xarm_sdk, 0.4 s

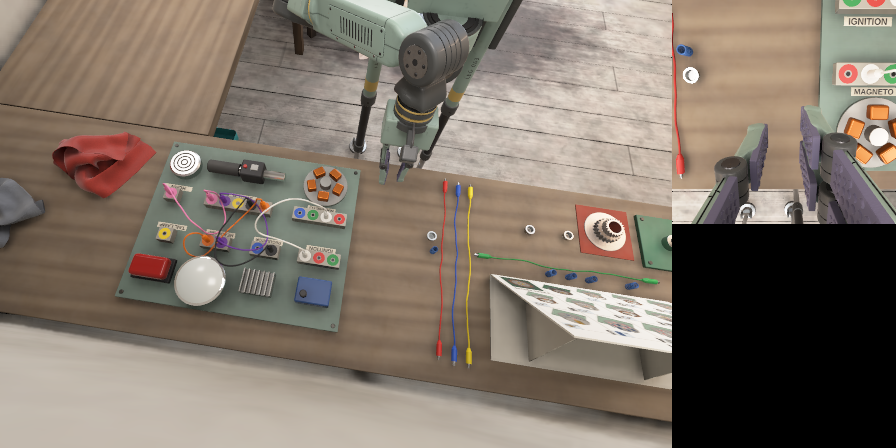R 592 -97 200, 18 -1 -98, -3 -100 1, 23. Base. Camera 932 -192 772, -35 -1 -94, -12 99 4
arm.set_servo_cartesian([592.0, -97.1, 200.4, 179.5, -10.2, -1.8])
arm.set_gripper_position(161)
base.move(0.0, 0.0, 0.0)

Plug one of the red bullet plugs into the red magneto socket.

arm.set_servo_cartesian([541.2, 11.2, 198.0, 180.0, -4.8, -2.0])
base.move(0.1, -0.1, 0.0)
